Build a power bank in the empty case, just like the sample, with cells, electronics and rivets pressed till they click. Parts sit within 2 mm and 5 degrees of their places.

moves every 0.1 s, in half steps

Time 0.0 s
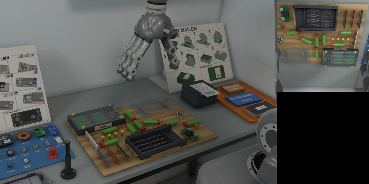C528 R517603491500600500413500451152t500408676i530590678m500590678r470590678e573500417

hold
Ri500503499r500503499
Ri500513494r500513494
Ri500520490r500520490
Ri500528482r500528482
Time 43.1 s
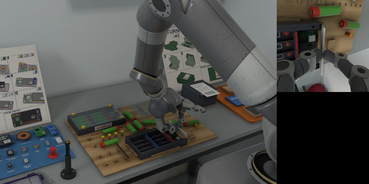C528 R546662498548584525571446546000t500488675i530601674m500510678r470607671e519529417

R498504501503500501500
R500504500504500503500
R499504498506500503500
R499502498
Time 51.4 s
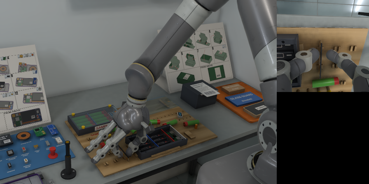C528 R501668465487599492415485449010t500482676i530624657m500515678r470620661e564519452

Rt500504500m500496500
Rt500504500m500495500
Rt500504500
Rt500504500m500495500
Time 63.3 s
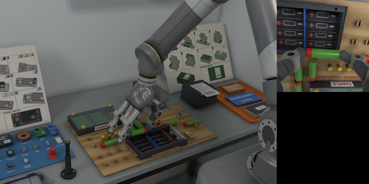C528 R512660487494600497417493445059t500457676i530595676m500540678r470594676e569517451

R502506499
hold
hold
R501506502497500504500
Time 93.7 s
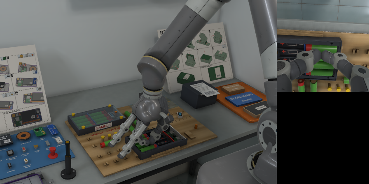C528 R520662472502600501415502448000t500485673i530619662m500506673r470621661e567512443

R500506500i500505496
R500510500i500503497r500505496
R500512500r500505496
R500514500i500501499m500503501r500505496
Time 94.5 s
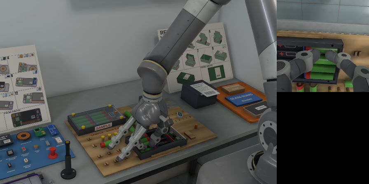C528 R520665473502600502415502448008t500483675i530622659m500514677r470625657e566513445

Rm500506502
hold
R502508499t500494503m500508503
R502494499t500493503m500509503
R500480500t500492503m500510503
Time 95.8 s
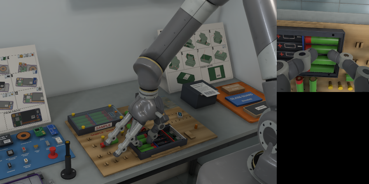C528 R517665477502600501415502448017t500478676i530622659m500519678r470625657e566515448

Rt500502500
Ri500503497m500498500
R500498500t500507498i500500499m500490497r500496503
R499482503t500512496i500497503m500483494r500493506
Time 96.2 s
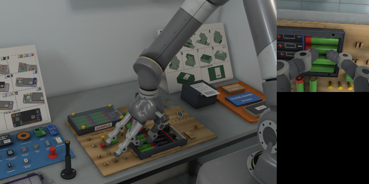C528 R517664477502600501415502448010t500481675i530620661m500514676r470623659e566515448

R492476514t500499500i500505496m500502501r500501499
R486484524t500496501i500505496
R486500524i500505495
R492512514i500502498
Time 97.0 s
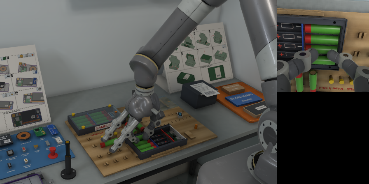C528 R514665482502600501415502448015t500479675i530625657m500518677r470625657e565518450

R501516502
R501512502
R500496500t500503499i500498501m500495499r500499501
R499480503t500509497i500494505m500486495r500493506
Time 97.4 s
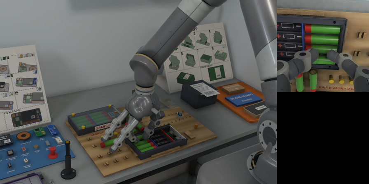C528 R514664482502600501415502448012t500480675i530623658m500516677r470624657e565518450

R492476514t500500501i500501499m500501501r500500501
R486484524m500505502r500501499
R488500523t500495502
R493512516i500501499
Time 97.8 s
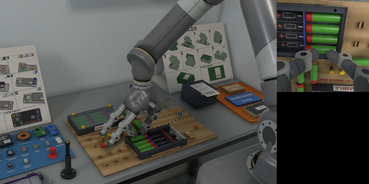C528 R512662486502600501415502448013t500481676i530624657m500517678r470624658e566518451

R497518506r500501499
R498522501
R500520500
R500520500
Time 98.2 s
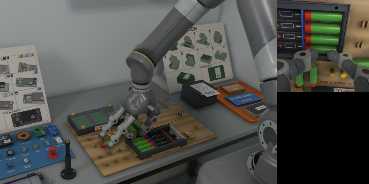C528 R511665487502600501415502448015t500479676i530624657m500518677r470624657e564520453

hold
Rm500502501
R500516500
hold
Rm500500501
Rt500506498i500496503m500491497r500496504
R500512500t500509497i500495505m500487495r500494505
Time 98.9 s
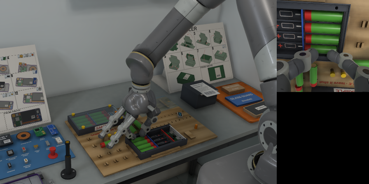C528 R511665487502600502415503448015t500479675i530624657m500518677r470624657e564520453

R500500500t500506498i500497503m500491497r500496504
R496484497t500499501i500501499m500503502r500501499
R500470504t500493502i500503497m500512504r500504496
R502466520r500503497
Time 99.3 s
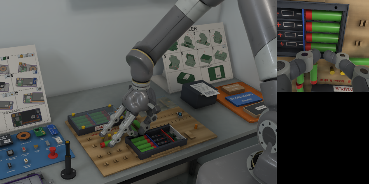C528 R511663487502600501415502448004t500484674i530619662m500511675r470622660e565519451

R506472556497500504500i500505496m500507502r500505496
R508480587496500505500i500505496r500505496
R511490593496500505500i500505496r500504496
R508500580496500505500i500502498m500501500r500501499
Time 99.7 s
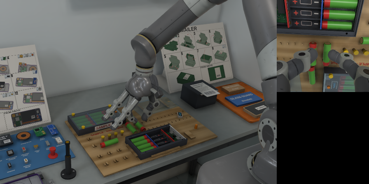C528 R513657503499600499415499448018t500478675i530624658m500520678r470624658e570522457

R504506553r500501499
R502508529501500502500r500503497
R501508511
hold
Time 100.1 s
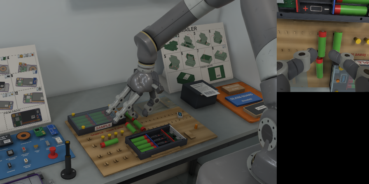C528 R513658511497600498415497448019t500478675i530624657m500521678r470623659e571526462

R500502500
R500502500
hold
hold
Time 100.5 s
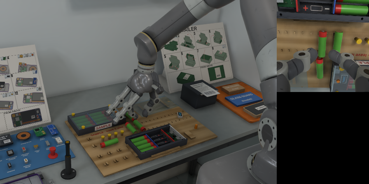C528 R513659511497600498415497448019t500478675i530624657m500521678r470622659e571526462

R500514500r500502498
R499530498t500505498i500498502m500491497r500501499
R499540498t500501500i500500499m500498500r500503497
R500540500t500508498i500497502m500487496r500501499
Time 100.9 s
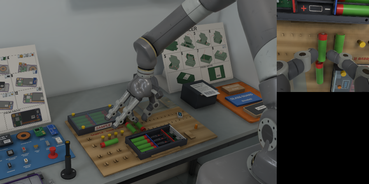C528 R513665511498600498415497448013t500480675i530624658m500516677r470621660e570529464

R500530500t500498501i500501499m500502501r500504497
R502520499t500498501m500504501r500505496
Rm500508503r500504496
R500504500t500498501m500505502
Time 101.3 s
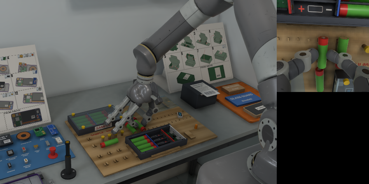C528 R513669511497600498415497448014t500479675i530625657m500517677r470624657e569531466

Rm500505502r500501499
Rr500504497
Rt500504500m500504501r500503497
Rt500505500m500502501
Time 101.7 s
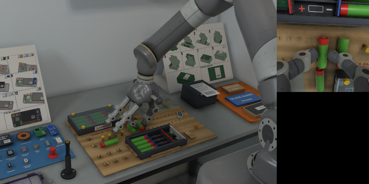C528 R513669511497600498415497448015t500479676i530625657m500517677r470624657e569531466

Rt500505500
Rt500501500m500500501
Rt500505498i500497503m500492497r500497503
Rt500510495i500493506m500483493r500493506
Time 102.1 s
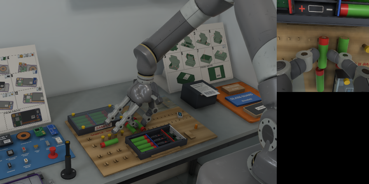C528 R513669511497600498415497448012t500482676i530624657m500517678r470624657e569531466

Rt500514493i500493506m500478490r500493506
Ri500492506m500480491r500492506
Rt500514494i500492506m500480491r500492506
Ri500492506r500492506
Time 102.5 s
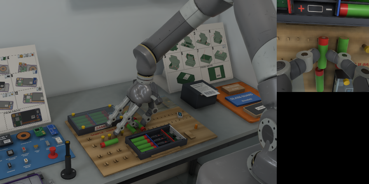C528 R513669511497600498415497448009t500483675i530616664m500515677r470616664e569532466

Ri500492505r500492505
Ri500492505r500492505
Ri500492505r500492505
Ri500492505r500492505
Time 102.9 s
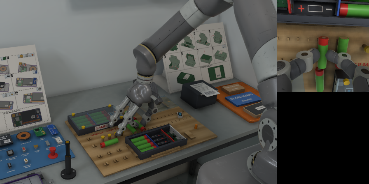C528 R513669511497600498415497448009t500483675i530606671m500515677r470606671e569532466

Ri500493504r500492504
R500498500
R500486500500502500500
R501470497499510503500i500498501r500496502
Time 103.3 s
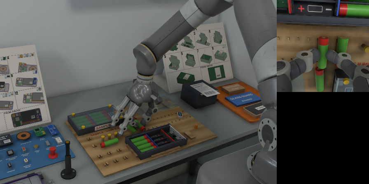C528 R513668511497600498414497448009t500483675i530599675m500515677r470598675e569531465

R507466492500536504500
R513470486499564507500
R515478482499582507500
R516484480500590509500
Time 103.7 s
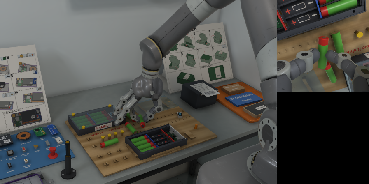C528 R515662508492600501401493490009t500483675i530598675m500515677r470595677e571523459

R515490478503594510500
R516490480505594509500
R515492478506590506500
R513494479505586504500
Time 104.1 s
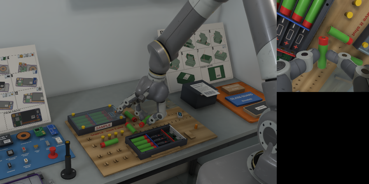C528 R519660504490599511419485557009t500483675i530598675m500515677r470594677e565515447

R511496482506582503500
R511496482508576502500
R509496483507572501500
R509498483506570499500
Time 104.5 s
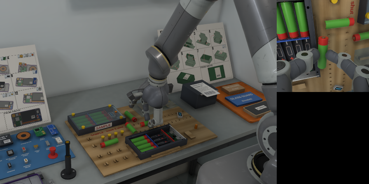C528 R521659500497598520466480592009t500483675i530598675m500515677r470594677e554512435

R508498486508568498500
R509498483507570496500
R509500483507576496500
R509500483508582493500
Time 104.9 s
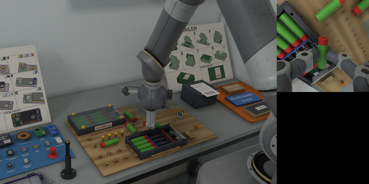C528 R524658497511597523520475595009t500483675i530598675m500515677r470594677e541514425

R511500482507588492500
R511500482507592492500
R512502484504594491500
R512502484503594489500e450546505
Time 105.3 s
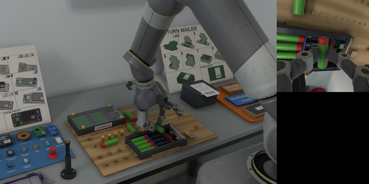C528 R527658493530595513575468558009t500483675i530598675m500515677r470594677e527521419

R515504485500594488500
R515504485499594489500
R515504485497594490500
R517504486495594491500
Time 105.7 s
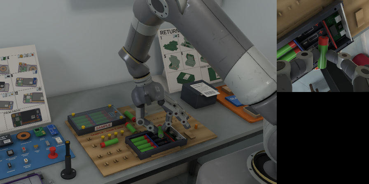C528 R530659489538592487592461493009t500483675i530598675m500515677r470594677e520531424

R520506487493594492500
R520506487492592493500
R516506488491580496500
R515506489492564498500
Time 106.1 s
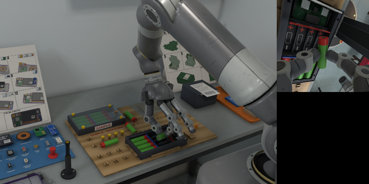C528 R533660485524589461565455439009t500483675i530598675m500515677r470594677e519538434

R511508491496540500500
R507506496498522501500
R503504498
R500504500498502501500
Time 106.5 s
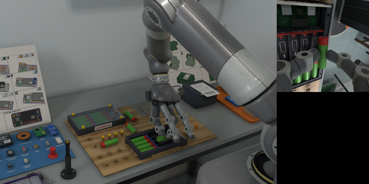C528 R535661484515588455551454427009t500483675i530598675m500515677r470594677e520540437

R500504500
R500502500500500500500
hold
hold
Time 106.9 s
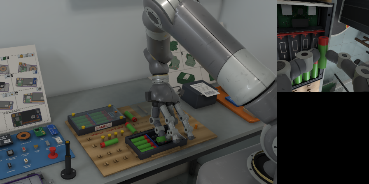C528 R534662484515588454551453428009t500483675i530598675m500515677r470594677e520540438

R501504502
R501510502502500499500
R501510502
R500506500
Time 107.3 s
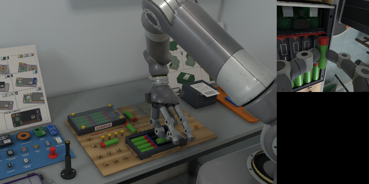C528 R534663484515588455550454427009t500483675i530598675m500515677r470594677e519541438

R504504503
R506502503499500498500
R503502501503500494500
R496506497508500489500
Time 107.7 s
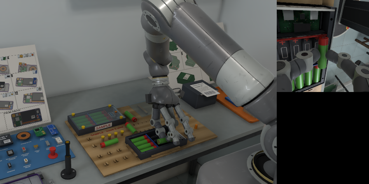C528 R535664484517588455549453427009t500483675i530598675m500515677r470594677e519542438

R495510496508500486500
R496514497508500486500
hold
hold
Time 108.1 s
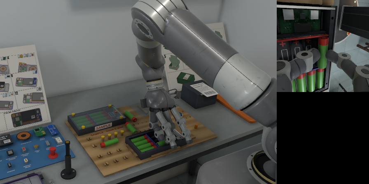C528 R534666484525588460545453424009t500483675i530598675m500515677r470594677e514545433

Rt500512495m500482492r500501499
hold
hold
R500500500
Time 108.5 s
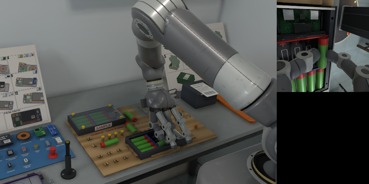C528 R534666484525588460545453424009t500483675i530598675m500515677r470595676e514545433

Ri500501499r500502499
hold
Rt500510496m500485494
Rt500504499i500500501m500494498r500499500
Rt500499500i500499501m500501500
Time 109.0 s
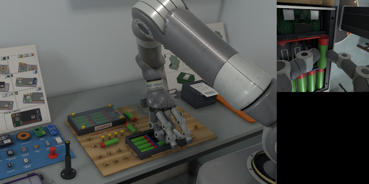C528 R534666484525588460545453424009t500482675i530599675m500515677r470596675e514545433

Rt500498500m500502500
Rt500498500m500502500
Rm500501500
hold
Rt500498500i500507496m500501500r500507497
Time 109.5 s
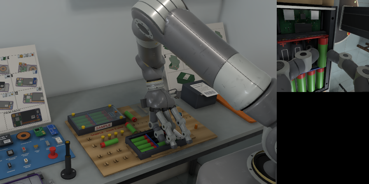C528 R534666484525588460545453424013t500480675i530597676m500517677r470595675e514545433

R500496500
R500484500500498500500
R498472501500496500500i500507496r500508496
R484466509505478504500t500499500i500513491m500502500r500513492
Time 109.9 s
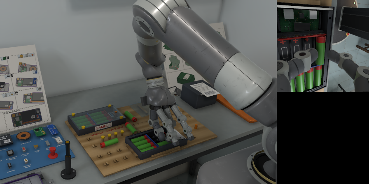C528 R534663484525588460547453425016t500479675i530605672m500518677r470603672e515543432

R470466519509456509500i500515490m500502501r500517489
R459472525513440511500t500499500i500514490r500514490
R453480531513430516500i500510492r500511492
R452486534512426518500r500507495
